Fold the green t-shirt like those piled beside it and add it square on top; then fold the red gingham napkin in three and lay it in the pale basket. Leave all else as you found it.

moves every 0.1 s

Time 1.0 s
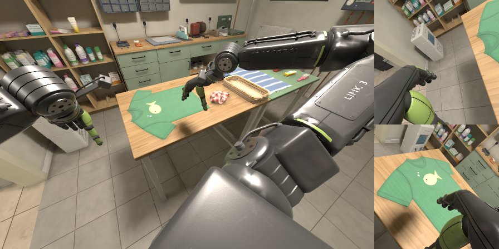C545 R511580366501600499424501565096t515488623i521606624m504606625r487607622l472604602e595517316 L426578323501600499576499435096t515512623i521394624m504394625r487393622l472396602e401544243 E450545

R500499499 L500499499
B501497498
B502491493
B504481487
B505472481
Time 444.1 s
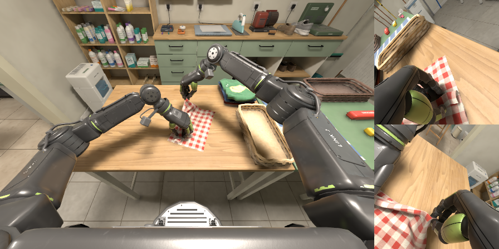C550 R505597378499600496402500521000t517549620i522560626m504553623r487552622l473554609e573558318 L497617336501600500402501520021t516470624i521435625m504433625r488435622l473432609e412583304 E500550

Lt499500501i500501500m500504500r500501500l500501500
Lt500494499i500504499m500501500r500504500l500504500
L500499499500501501500t500500501i500501500m500503500r500501500l500501500
Lt501493498i500504499r500504500l500504500
L501499499t500500501i500502501m500504500r500501500l500501500
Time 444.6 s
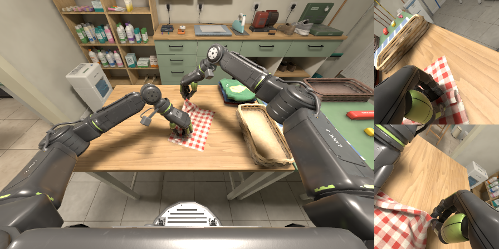C550 R505597378499600496402500521000t517549620i522560626m504553623r487552622l473554609e573558318 L497617336500600500402500521014t515467624i521438625m504437625r488438622l472436609e413583304 E500550

Lt500493498i500503499m500501499r500503500l500503500
Lt502482493i499509497m500505498r500503500l500503500
Lt504470486i499516494m500508497r500503500l500503500
Li499513495r500502500
Lt503483492m501505499r500502500l500502500
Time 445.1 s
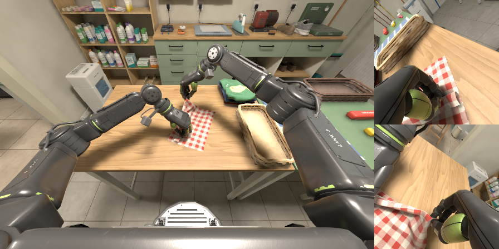C550 R505597378499600496402500521000t517549620i522560626m504553623r487552622l473554609e573558318 L497617336500600500402500521000t516449618i521443624m504445622r488443622l472441609e413583304 E500550

L501499499t503485492i499515494m501504499r500503500l500503500
L501499499500499501500
Lt500510506i501501501m499500502r500505500l500505500
Li501502501r500505500l500505500
Lt500508505i501504501m500501502r500506500l501505500
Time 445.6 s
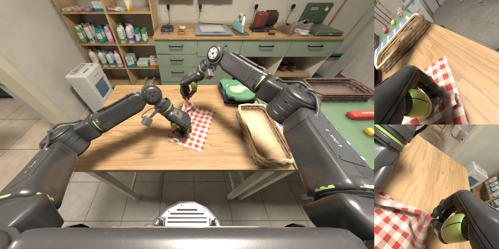C550 R505597378499600496402500521000t517549620i522560626m504553623r487552622l473554609e573558318 L498617336499600500402499520000t515455622i521443626m504445625r488448622l472446609e413583304 E500550

Lt500501502i500505500m500504501r500505500l501505500
Lt500497500i500506499m500504500
Lt500496500i500507499m500505500l500502500
Lt500495500m500505500
Lt501494499m500501500
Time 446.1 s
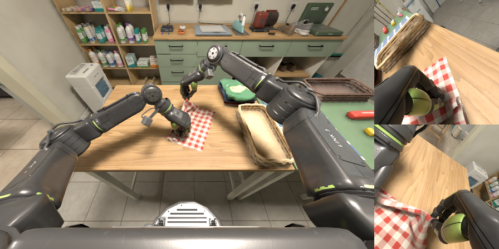C550 R505597378499600496402500521000t517549620i522560626m504553623r487552622l473554609e573558318 L498617336499600500402499520000t515458626i521448626m504450626r488453622l472451609e413583304 E500550

Lt502481493i499512496m501507497
Lt504467485i498519492m501510495
Lt505462480i497523489m501512493
hold
L500498499m501511494
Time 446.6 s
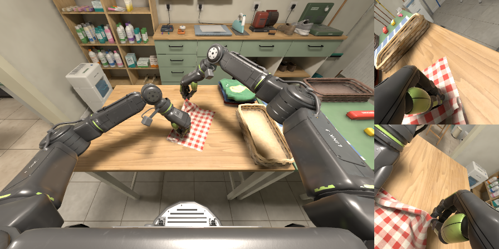C550 R505597378499600496402500521000t517549620i522560626m504553623r487552622l473554609e573558318 L498617336499600500402499520000t514453624i521449626m505452626r488453622l472451609e413583304 E500550

L501494499501500502500
L502489499501500503500t505466482i497522490
L502486498501501504500t503477489i498514494m499507495r500497500l500497500
L500486498501500504500t501494496i499505497m498500498r500494500l500495500
L498487498501500504500t500513500i499494499m498488499r500489500l500487500
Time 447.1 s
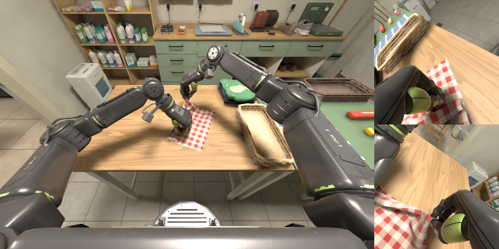C550 R505597378499600496402500521000t517549620i522560626m504553623r487552622l473554609e573558318 L498612335494600501402493521000t515453624i523447626m505451626r488451622l472449609e414579307 E500550

L496488499501500504500t500509500i498499499m499495500r500494500l500495500
L494490499501500504500t500516501i500491499m500492500r500492499l500489500
L494493499t500508500i500494500m500494500r500494500l500494500
L495496499500500501500t500511500i500489500m500488500r500488500l500492500
L495497500t500505500i499494500m500493500r500493500l500495500
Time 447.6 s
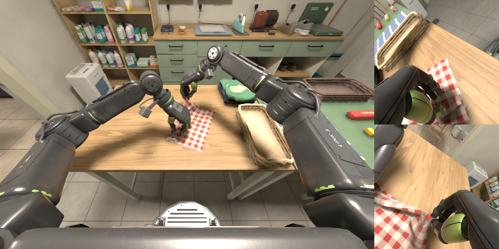C550 R505597378499600496402500521000t517549620i522560626m504553623r487552622l473554609e573558318 L495608335488599503403488521016t515469624i521437625m504437625r487437622l472435609e414576308 E500550

L496498500t500509500i500491500m500491500r500491500l500491500
L497499500i500494500
L498499499t500508500i500493500m500493500r500493500l500492500
L499499499
hold
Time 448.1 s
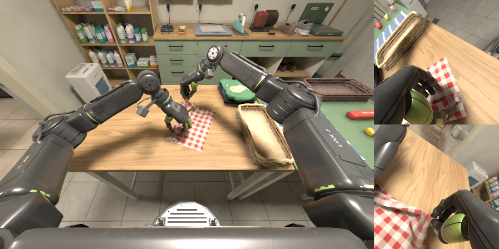C550 R505597378499600496402500521000t517549620i522560626m504553623r487552622l473554609e573558318 L493607336488599502403488521038t515480624i521426625m504427625r487426621l472424609e413576307 E500550

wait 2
Lt500499500m500501500r500501500
L500499499500500498500t500496500i500501500r500502500l500502500
L500500499499500495500t501489499i500505500m500502500r500505500l500505500
L499501498498500492500t500496500i500504500m500504500r500504500
L499503497498500490500t500496500m500502500r500505500l500505500
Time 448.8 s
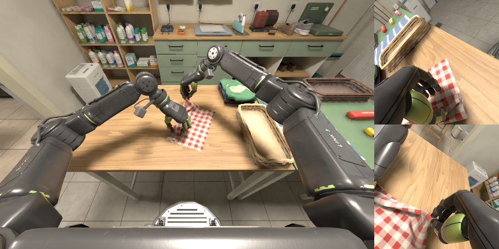C550 R505597378499600496402500521000t517549620i522560626m504553623r487552622l473554609e573558318 L493608335495600501402495521030t515473624i521429625m504428625r487429621l472427609e411578305 E500550

L500504497498500489500t501487497i500507499m500505499l500504500
L500505497498500490500t500498500i500504500m500504500r500505500l500505500
L500505498498500491500t499500501i500503501m500504501
L500505498499500493500t499504502i500502501m500503501
L500506499500500496500t500495499i500503499m500501499
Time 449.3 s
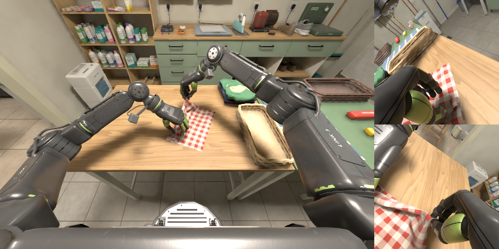C550 R505597378499600496402500521000t517549620i522560626m504553623r487552622l473554609e573558318 L494611334513599497403514520021t515470624i521434626m504434626r488435621l472433609e407584300 E500550

L500506498500501498500t500501500i500502500m500501500
L501507498t500501500m500501500
L501508499t500503501
L500508499
L500508499
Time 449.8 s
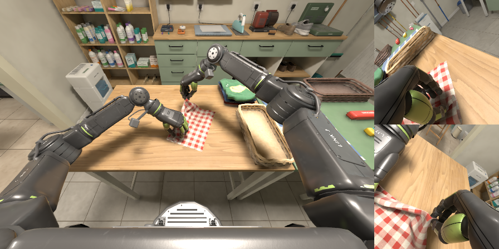C550 R505597378499600496402500521000t517549620i522560626m504553623r487552622l473554609e573558318 L494615334515599497403515521020t515471624i521436626m504435625r488435621l472433609e406587298 E500550

L500506499
L501504499t500499500i500502500r500504500l501504500
L501502499500500500500t500494499i500504499m500501500r500506500l501507500
L502502499t500497500i500502500m500503500r500502500l500502500
L503502499t501493498i500505498m500502499r500504500l500504500
